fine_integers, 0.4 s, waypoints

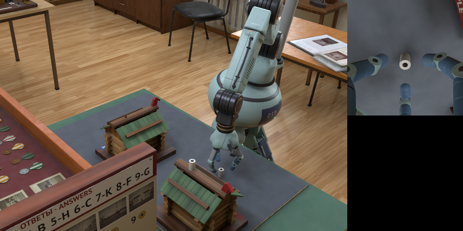R 187 -493 60, 0 0 -100, -87 -49 0, 56, tips 0 -36 147, 31 18 146, -31 18 147. Base. Camera 888 -1419 965, -61 60 -53, 69 72 2
18693,-49272,6020,-27103,15827,73,5572,0,-3583,14664,3136,1826,14648,-3061,1793,14656,0,0,0

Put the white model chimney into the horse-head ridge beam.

18659,-49164,4667,-27096,15829,62,2931,0,-2119,14676,1957,1120,14657,-1891,1092,14671,-1,1,0
